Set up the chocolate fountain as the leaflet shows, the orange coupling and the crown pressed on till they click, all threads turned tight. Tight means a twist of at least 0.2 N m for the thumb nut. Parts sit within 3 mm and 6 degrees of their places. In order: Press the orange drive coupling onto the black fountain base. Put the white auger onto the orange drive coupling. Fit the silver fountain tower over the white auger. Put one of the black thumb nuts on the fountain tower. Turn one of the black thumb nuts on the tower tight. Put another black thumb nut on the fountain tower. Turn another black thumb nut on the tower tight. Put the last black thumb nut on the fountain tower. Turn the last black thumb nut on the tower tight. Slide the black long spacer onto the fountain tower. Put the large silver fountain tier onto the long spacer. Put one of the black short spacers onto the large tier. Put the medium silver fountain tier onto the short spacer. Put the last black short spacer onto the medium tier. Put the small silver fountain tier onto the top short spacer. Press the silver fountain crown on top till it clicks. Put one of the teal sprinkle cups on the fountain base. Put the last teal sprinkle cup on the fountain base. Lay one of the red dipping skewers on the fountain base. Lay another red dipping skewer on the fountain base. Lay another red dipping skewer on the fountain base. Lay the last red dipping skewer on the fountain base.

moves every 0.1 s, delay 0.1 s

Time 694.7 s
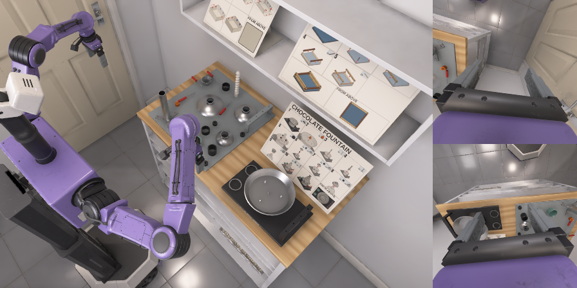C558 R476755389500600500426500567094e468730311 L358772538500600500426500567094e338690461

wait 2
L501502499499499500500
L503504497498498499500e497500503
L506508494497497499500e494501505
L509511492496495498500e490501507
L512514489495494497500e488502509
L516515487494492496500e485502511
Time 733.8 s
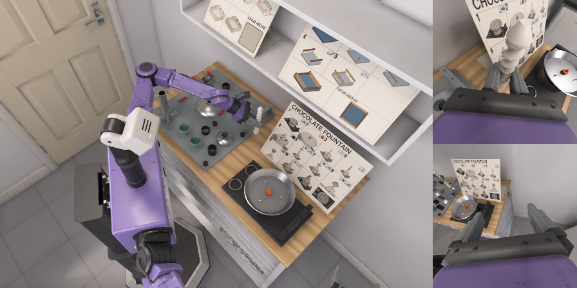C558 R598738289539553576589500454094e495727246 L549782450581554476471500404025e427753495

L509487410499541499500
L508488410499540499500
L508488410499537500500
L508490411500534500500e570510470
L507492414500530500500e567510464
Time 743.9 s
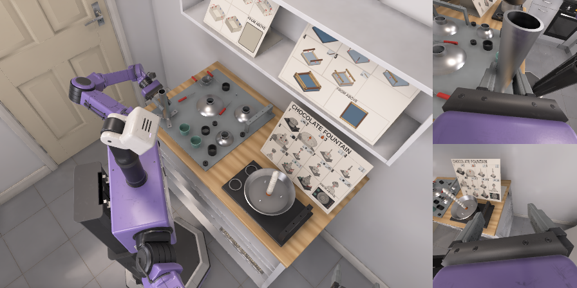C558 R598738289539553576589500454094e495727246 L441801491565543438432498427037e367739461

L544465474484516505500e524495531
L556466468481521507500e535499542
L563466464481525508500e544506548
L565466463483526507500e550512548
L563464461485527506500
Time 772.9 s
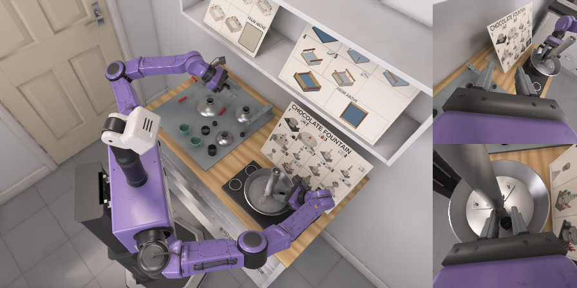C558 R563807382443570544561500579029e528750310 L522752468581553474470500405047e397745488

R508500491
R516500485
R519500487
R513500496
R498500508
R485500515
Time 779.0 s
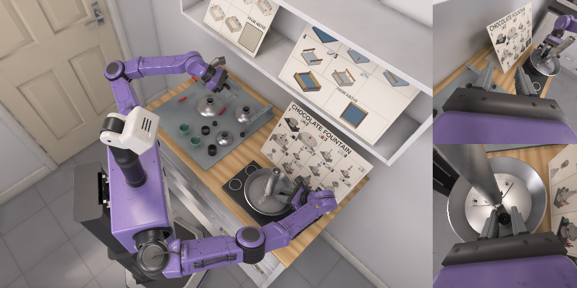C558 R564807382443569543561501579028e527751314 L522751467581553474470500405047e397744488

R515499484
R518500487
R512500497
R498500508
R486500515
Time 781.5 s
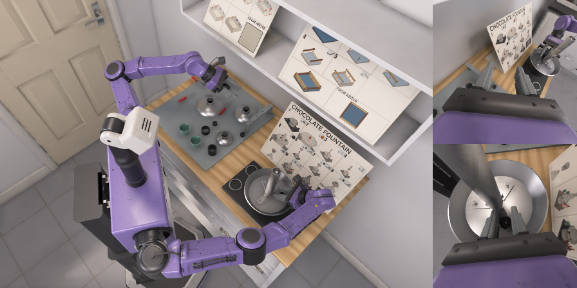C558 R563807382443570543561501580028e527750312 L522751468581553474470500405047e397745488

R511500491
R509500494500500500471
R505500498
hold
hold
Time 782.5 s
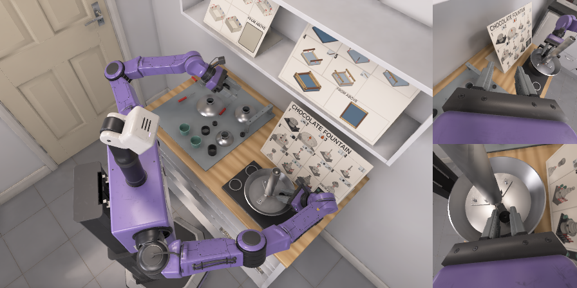C558 R566807380447570549568500573024e528749305 L522751468581553474470500405047e397745488

R502500499500521500500
R501500499500515500500
R501499499499509500500
hold
hold
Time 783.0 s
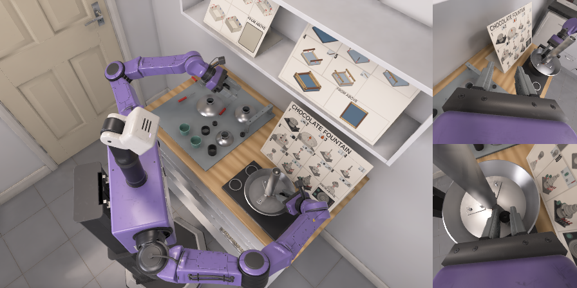C558 R567807380460570560583499556025e527746295 L522751468581553474470500405047e397745488

hold
hold
R501500498500509501500
R501500498500516501500
R501500498500522500500
R500499497500522500500
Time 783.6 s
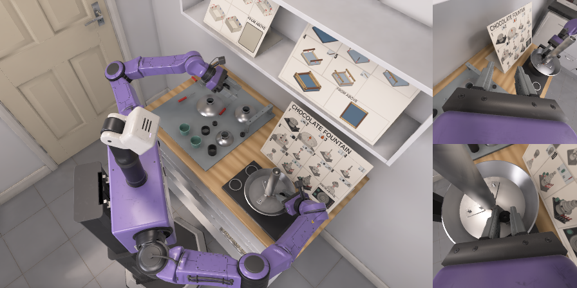C558 R567807380465570563587500549025e527746291 L522751468581553474470500405047e397745488

R500499498500519500500
R499499498500513501500
R499499498500507501500
hold
hold
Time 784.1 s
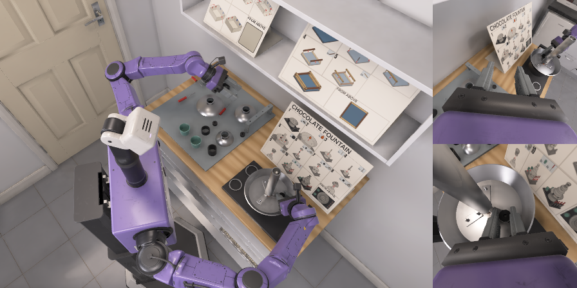C558 R567807380481570569596500526024e524744282 L522752468581553474470500405047e397745488

hold
R499499499500501500510
R499499499500501500507
R499499499
hold
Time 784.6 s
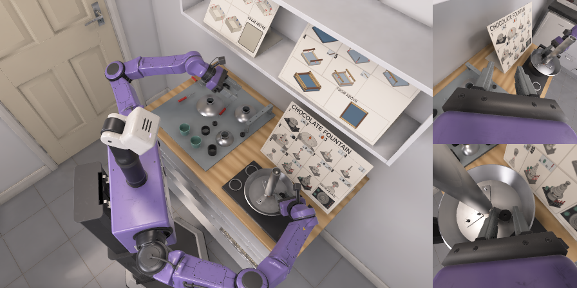C558 R567807380482569570597500525031e524743281 L522751467581553474470500405047e397745488

R500500500500495500500
R501500500500487500500
R500501500500475500500
R500501500499464500500
R499501501500460500500
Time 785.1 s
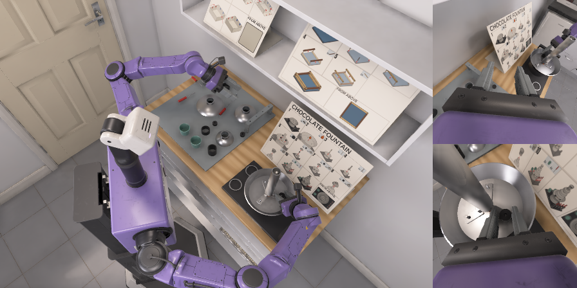C558 R567807379474570567593500537031e525745285 L522751467581553474470500405047e397745488

R498500501500462501500
R498499501500470501500
R498498500500479500500
R499499500500488500497
R500500501500494500500
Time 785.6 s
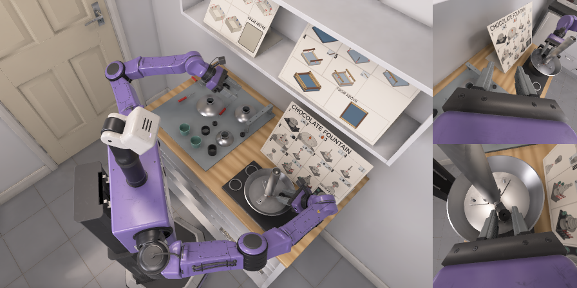C558 R567807380444570545563500578031e527751313 L522752468581553474470500405047e397745488

R498501505
R492501510
R488500509
R487500504
R496500495
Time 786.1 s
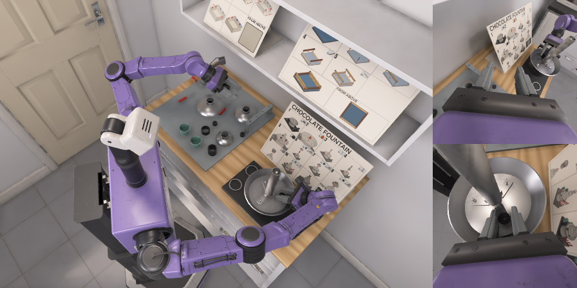C558 R565807381442569543560500580028e527751314 L522751467581553474470500405047e397745488

R510500485
R518500485
R518500491
R506500502
R490500514
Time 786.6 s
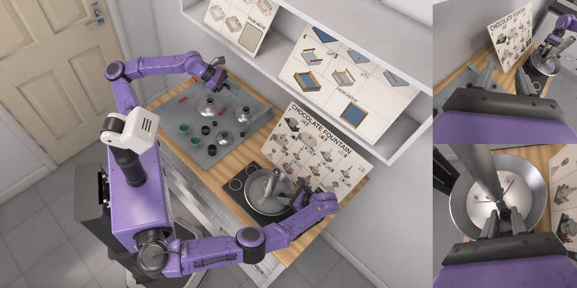C558 R568807378443569543561500580028e527752315 L522751468581553474470500405047e397745488

R482500514
R483499508
R494499497
R510500486
R518500485
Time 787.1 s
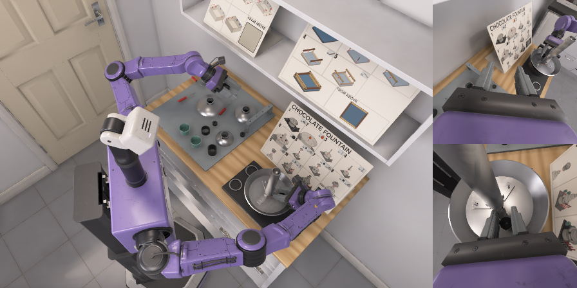C558 R563807381443569543560500580029e527751311 L522751468581553474470500405047e397745488

R518500491
R506500502
R490500514
R482500514
R483499508
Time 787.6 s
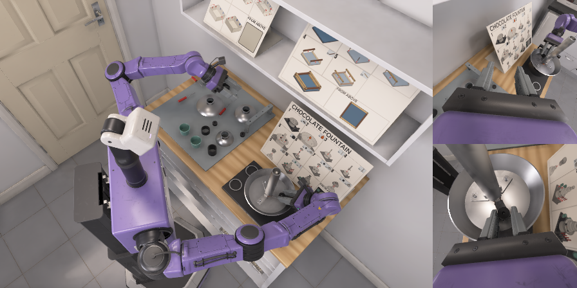C558 R568807379443569544561500580029e526753316 L522751467581553474470500405047e397745488

R494499496
R509500487
R517500486
R518500491
R506500503
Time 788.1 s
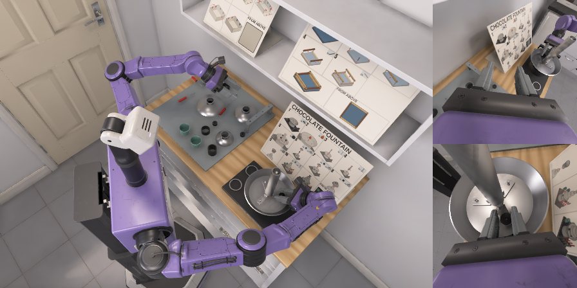C558 R566807379443570543560500580028e527751313 L522752468581553474470500405047e397745488

R491500514
R482500515
R482499508e503485478 Le500501500
R494499497
R509500486
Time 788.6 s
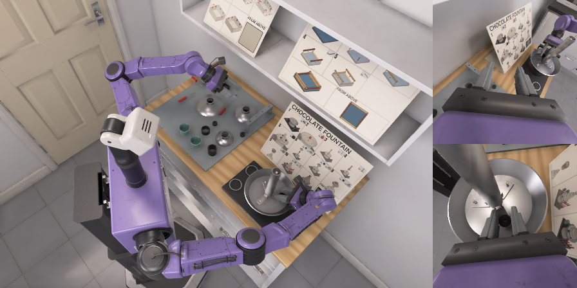C558 R564807382443569543560500580028e527751313 L522751467581553474470500405047e397745488

R518500485
R517500491
R506500502
R490500514
R483500515
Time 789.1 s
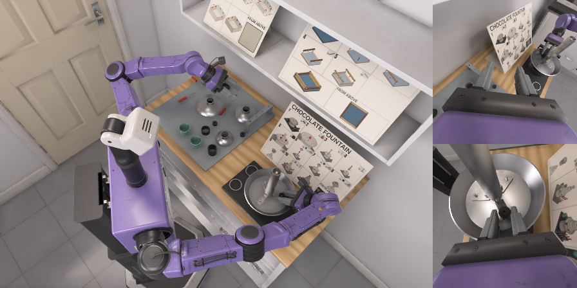C558 R568807378443569544561500579028e526753317 L522751467581553475470500405047e397745488

R483499508
R489499501
R495499497
hold
R499500498
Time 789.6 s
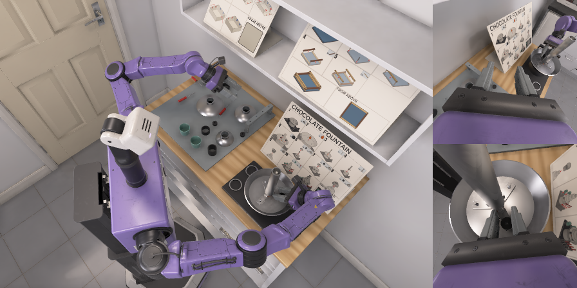C558 R563807381443570543561500580029e527749310 L522752468581553474470500405047e397745488

hold
hold
R505500494
R510499490
R512499491
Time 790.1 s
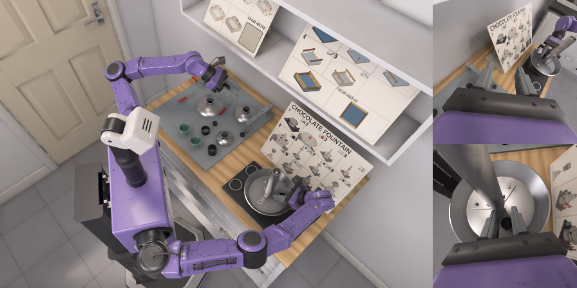C558 R563807381443569544560500580029e527749310 L522752468581553474470500405047e397745488

R510499495500500500471
hold
hold
hold
R501500499500501499500
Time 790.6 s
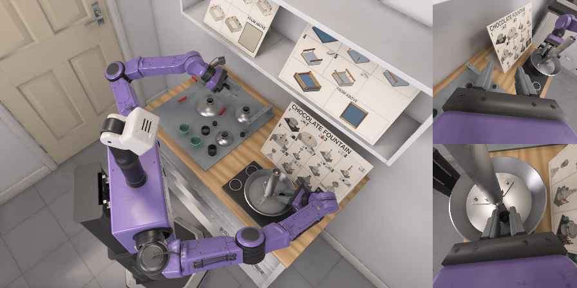C558 R566807379442569544561500580023e527752314 L522751467581553474470500405047e397745488

R502501499500508499500
R502501499499516500500
R502500499500523500500
R502500499500525500500
R501500499500522500500
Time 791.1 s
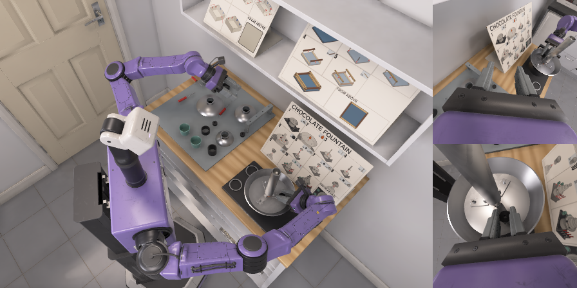C558 R566807380451570553573500568023e528748301 L522751467581553474470500405047e397745488

R501500499499516500500
R501500499499510501500
hold
hold
hold
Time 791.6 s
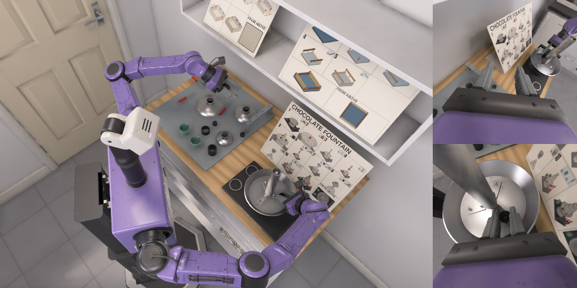C558 R567807380460570560583500556023e527747294 L522751468581553474470500405047e397745488

R501500499500511500500
R502500500500520501500
R502500500500523500500
R502500499500520501500
Re496493486
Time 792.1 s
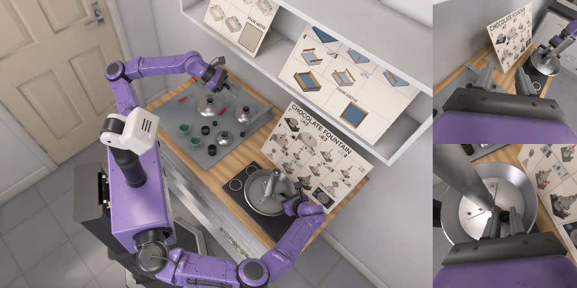C558 R567807380470569565590499543024e526746287 L522751467581553474470500405047e397745488

R501500499500507501500
L500500500
hold
hold
R500500499499502500510
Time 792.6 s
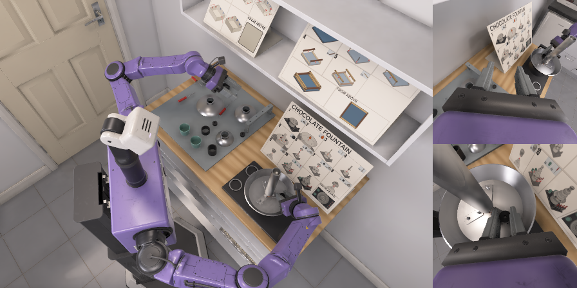C558 R567807380476569568594500533024e525745284 L522751468581553474470500405047e397745488

R500500499499501500507
hold
R500499500
R501498499
R503490491500501500500
